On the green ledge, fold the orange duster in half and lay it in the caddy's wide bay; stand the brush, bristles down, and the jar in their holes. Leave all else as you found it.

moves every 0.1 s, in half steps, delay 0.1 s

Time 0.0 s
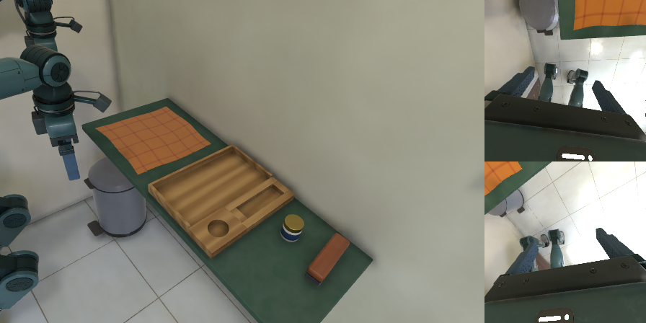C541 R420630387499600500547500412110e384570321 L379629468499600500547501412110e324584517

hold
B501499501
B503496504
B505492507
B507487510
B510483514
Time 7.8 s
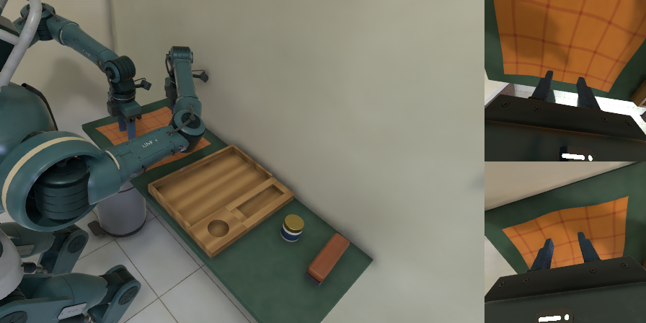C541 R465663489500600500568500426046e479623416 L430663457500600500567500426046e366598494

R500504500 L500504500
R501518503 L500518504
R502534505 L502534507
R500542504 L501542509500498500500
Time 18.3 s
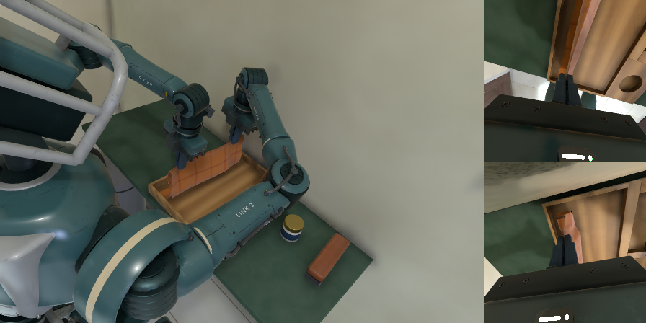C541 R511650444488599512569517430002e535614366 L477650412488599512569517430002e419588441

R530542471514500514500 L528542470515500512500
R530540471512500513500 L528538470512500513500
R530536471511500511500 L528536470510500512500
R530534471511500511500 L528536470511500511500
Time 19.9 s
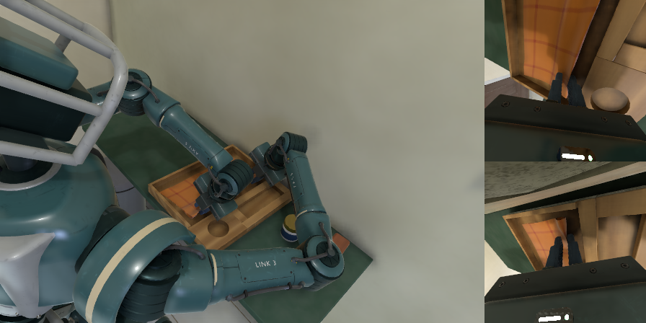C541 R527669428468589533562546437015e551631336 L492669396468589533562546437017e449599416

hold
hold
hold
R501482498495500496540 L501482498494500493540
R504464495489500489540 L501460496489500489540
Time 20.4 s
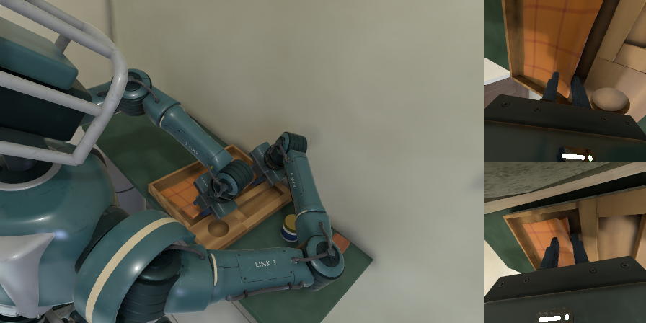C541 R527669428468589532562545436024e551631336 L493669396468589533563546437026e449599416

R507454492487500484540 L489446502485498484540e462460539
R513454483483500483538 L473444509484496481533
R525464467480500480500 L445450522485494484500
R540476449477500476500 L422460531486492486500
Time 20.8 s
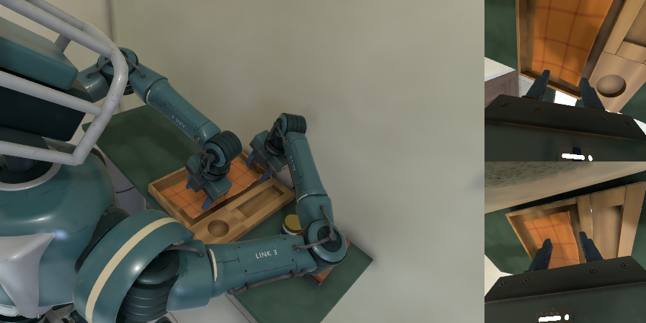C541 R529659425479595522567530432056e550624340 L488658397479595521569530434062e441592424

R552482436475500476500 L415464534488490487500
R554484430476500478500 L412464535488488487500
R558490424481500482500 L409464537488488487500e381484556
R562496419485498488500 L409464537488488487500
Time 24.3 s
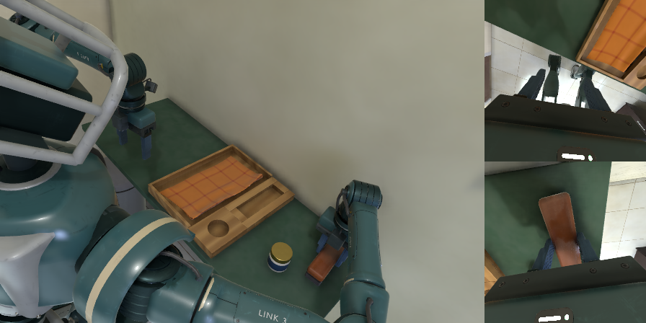C541 R575669365500600500577500436044e553619294 L448640414500600500583500443072e382588450

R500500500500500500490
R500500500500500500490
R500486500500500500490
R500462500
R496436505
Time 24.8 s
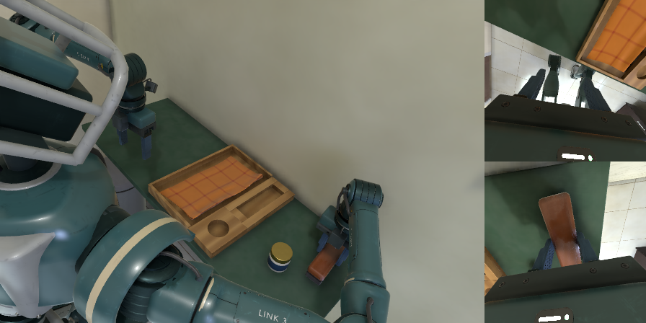C541 R575666365500600500577500436043e553619294 L448640414500600500583500443072e382588450

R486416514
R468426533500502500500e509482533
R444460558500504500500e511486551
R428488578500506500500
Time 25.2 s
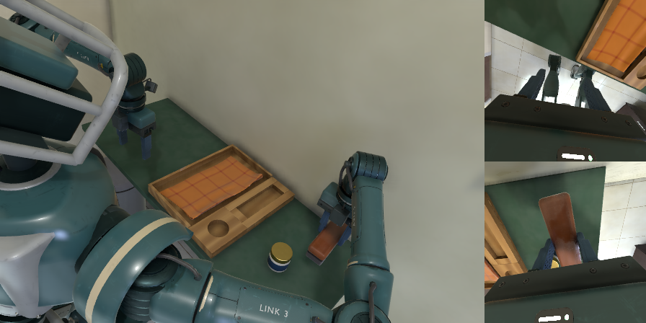C541 R570651370500600500576500435043e554616298 L448640414500600500583500444072e382588450

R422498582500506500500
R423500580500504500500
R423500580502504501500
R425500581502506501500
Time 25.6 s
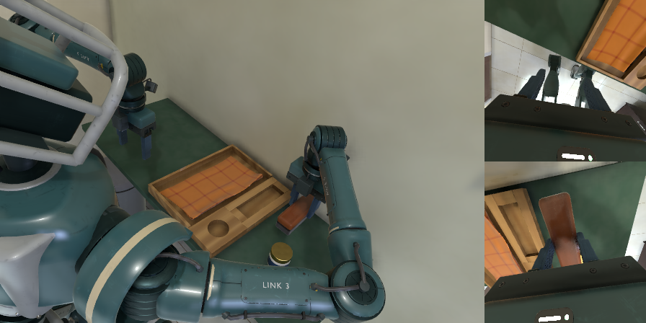C541 R553651388501600499574499433043e556616314 L448640414500600500583500443072e382588450

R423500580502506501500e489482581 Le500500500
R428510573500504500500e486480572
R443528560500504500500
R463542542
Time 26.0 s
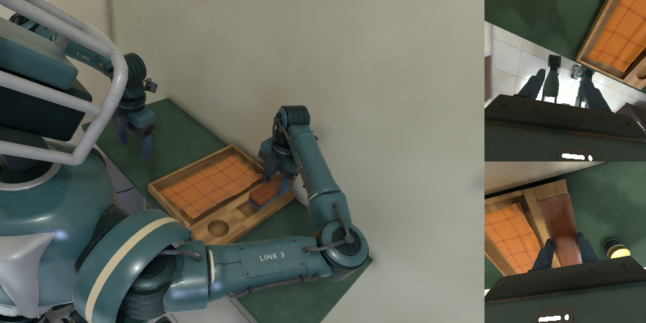C541 R537652405501600500571499430043e554613332 L447640414500600500583500444072e382588450

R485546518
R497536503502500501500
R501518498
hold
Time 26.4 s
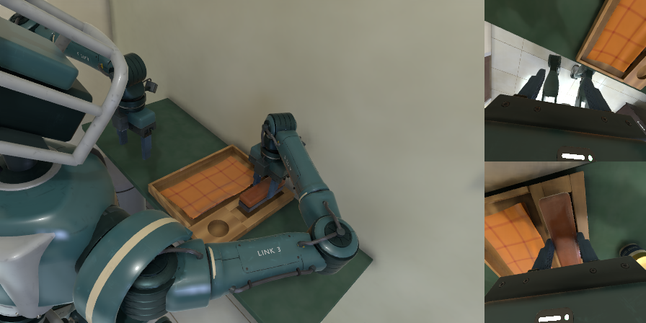C541 R534661409500600500570500429043e552617337 L448640414500600500582500443072e382588450

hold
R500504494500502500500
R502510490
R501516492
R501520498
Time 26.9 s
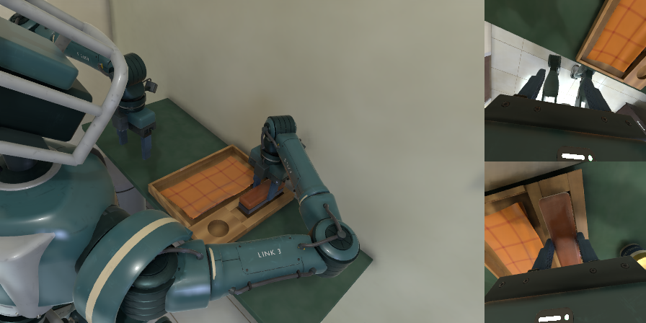C541 R534662407500600500570500428043e553618335 L448640414500600500583500443072e382588450

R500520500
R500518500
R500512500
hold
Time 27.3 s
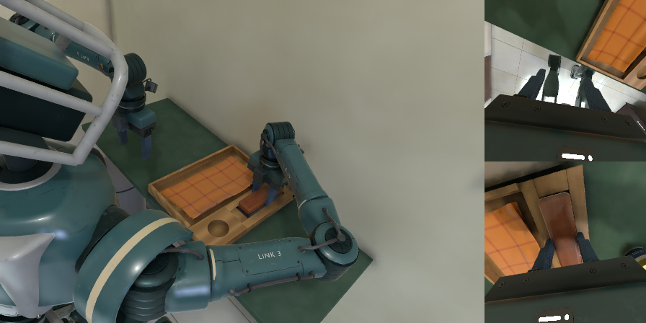C541 R534666407500600500570500428043e553619335 L448640414500600500583500444072e382588450

hold
R500504500500500500515
hold
hold
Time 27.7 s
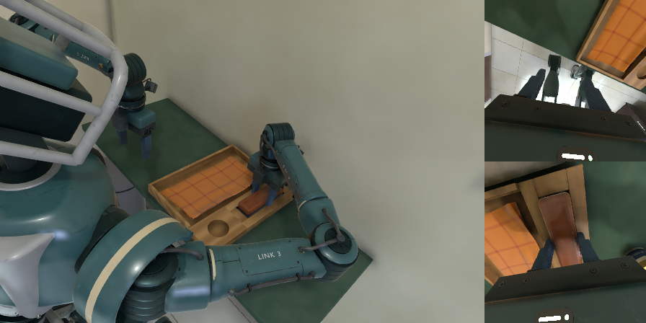C541 R534667407500600500570500428049e553620335 L447641414500600500583500444072e382588450

hold
hold
hold
R501476498500500500520
R503454491
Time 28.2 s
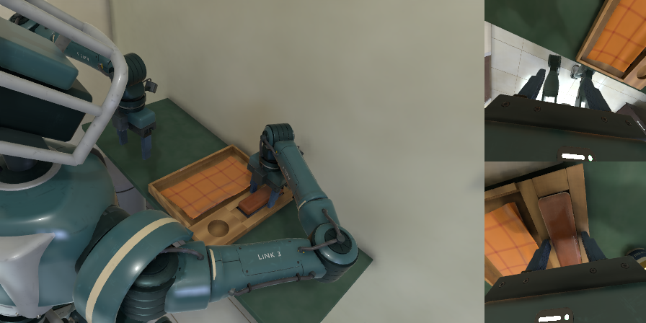C541 R534667407500600500570500428058e553620335 L448640414500600500583500443072e382588450

R508452462
R515462431
R520476411
R521486403
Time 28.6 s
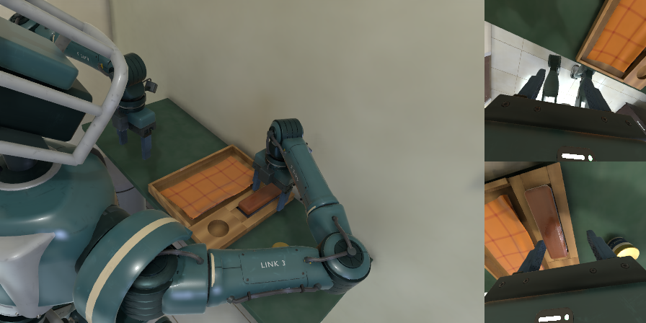C541 R536657397500600500570500428078e555616327 L448640414500600500582500443072e382588450

R522492401
R523494400
R521494403
R519494409
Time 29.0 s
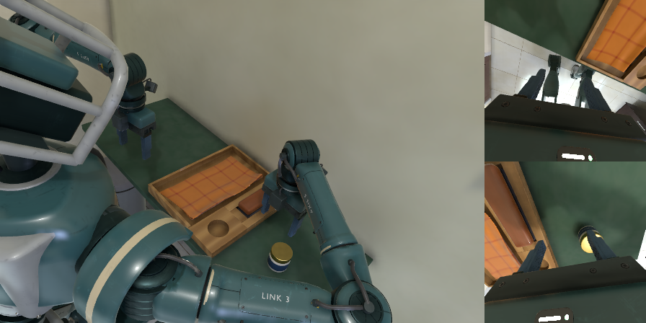C541 R541655375500600501570500428078e555616305 L448640414500600500583500443072e382588450

R513496430
R509498454
R507498477
hold
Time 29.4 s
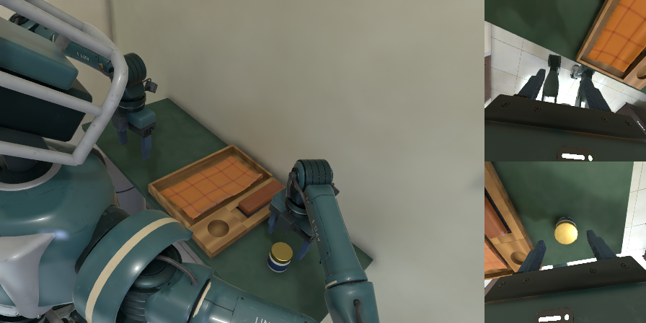C541 R544654362500600500570500428078e552615289 L448640414500600500583500444072e382588450

R500500500
hold
hold
hold
R499518502
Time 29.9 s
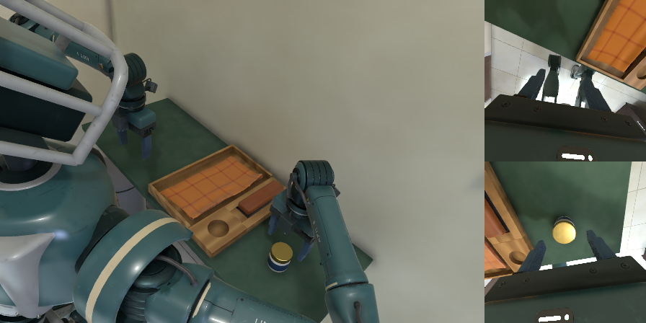C541 R544654361500600500570500428078e551615288 L448640414500600500583500444072e382588450

R498536506
R497548503
R499548502
R500542500
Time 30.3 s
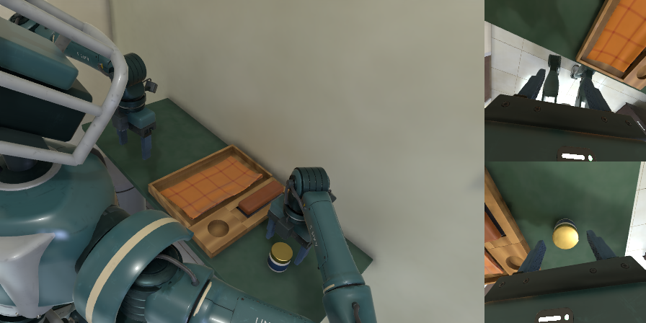C541 R543661362500600500570500428078e551616288 L448640414500600500583500443072e382588450

R500532500
R500518500
hold
hold
